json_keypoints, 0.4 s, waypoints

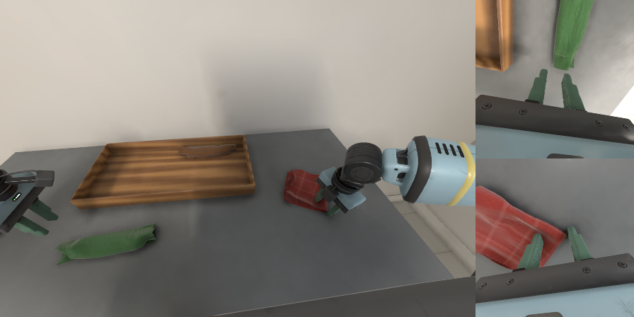R 426 -313 15, 8 3 -100, -94 -32 -9, 42. L 408 411 111, 0 0 -100, -100 1 0, 26. Base. Head -7 45. Camera 167 -10 511, 71 -9 -70, -12 -99 0
{"right": {"points": [416.3, -317.5, 134.9, 455.5, -303.5, 18.1, 396.6, -323.2, 12.6]}, "left": {"points": [408.5, 411.4, 231.4, 385.1, 411.5, 111.5, 430.8, 410.9, 111.3]}, "base": [0.0, 0.0, 0.000], "head": [-0.120, 0.779]}

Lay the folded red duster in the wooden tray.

{"right": {"points": [416.5, -317.4, 130.3, 455.7, -303.4, 13.5, 396.8, -323.2, 8.0]}, "left": {"points": [408.5, 411.4, 231.4, 385.2, 411.5, 111.5, 430.9, 410.9, 111.3]}, "base": [0.1, 0.1, 0.000], "head": [-0.118, 0.779]}
